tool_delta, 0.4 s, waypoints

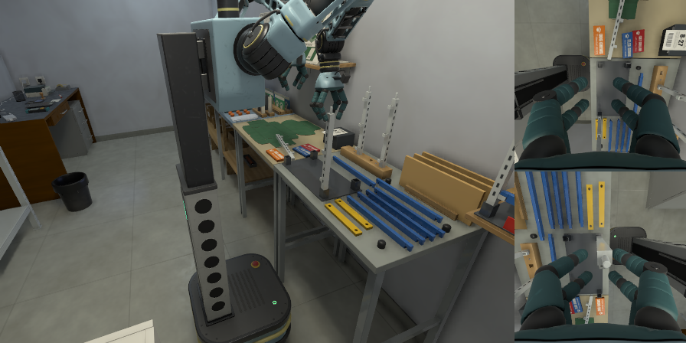R 223 260 860, 3 98 -18, -93 -3 -36, 32, tips 18 -24 131, 19 24 131, -19 20 130, -19 -20 130. L 127 205 1103, -6 98 17, 93 0 36, 34, tips 18 25 131, 19 -25 131, -19 -25 131, -19 25 131. Base. Camera 1350, -2 47 88, 100 3 0

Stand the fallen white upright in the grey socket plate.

R502500485t500500500i500500500m500503501r500497501 L510503511500500501501t500500500i500500500m500500500r500500500 B500500500
